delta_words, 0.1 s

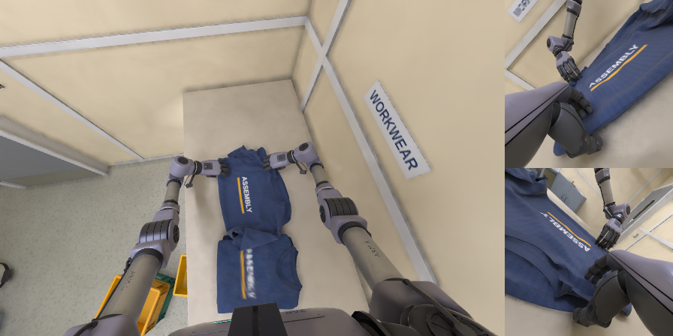R 107 847 325, -19 98 7, -98 -18 -11, 55, tips 16 12 124, 24 81 126, 5 82 125, -14 82 122, -35 82 109. L -173 848 290, 17 98 11, -98 19 -12, 43, tips 16 -18 124, 23 -76 126, 5 -76 125, -13 -77 122, -34 -77 110. Base. Camera 868, 0 93 36, 100 0 0

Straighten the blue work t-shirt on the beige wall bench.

R left 1 down 4 near 2 tipleft 1 close 1t498500499i500500500m500500500r500499500l500498500 L right 1 down 3 near 1 tipaway 0 open 1t499501500i500501500m500500500r500502500l501502500 B500500500
